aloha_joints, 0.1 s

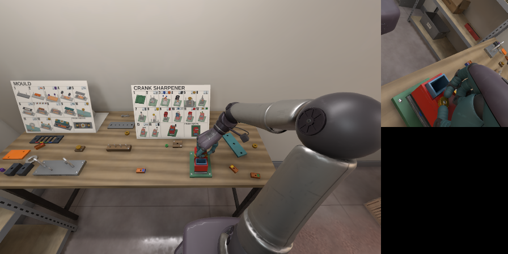R joints 30 22 33 107 27 75 -127, 388 88 870, -3 8 -100, -46 88 9, 6, tips 18 31 106, 18 61 107, 6 43 71, -10 40 63, -21 39 57. Torso joints 528. Base. Head 0 45. Camera 24 153 1417, 71 0 -71, 0 -100 0
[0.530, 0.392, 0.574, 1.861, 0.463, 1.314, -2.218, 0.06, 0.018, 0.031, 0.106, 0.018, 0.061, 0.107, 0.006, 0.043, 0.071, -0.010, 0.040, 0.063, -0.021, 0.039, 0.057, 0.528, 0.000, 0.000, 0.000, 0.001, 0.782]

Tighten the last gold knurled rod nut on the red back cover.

[0.607, 0.193, 0.512, 2.086, 0.768, 1.017, -1.929, 0.00, 0.019, 0.039, 0.103, 0.020, 0.053, 0.104, 0.006, 0.043, 0.068, -0.010, 0.040, 0.060, -0.020, 0.039, 0.055, 0.528, 0.000, 0.000, 0.000, 0.001, 0.782]
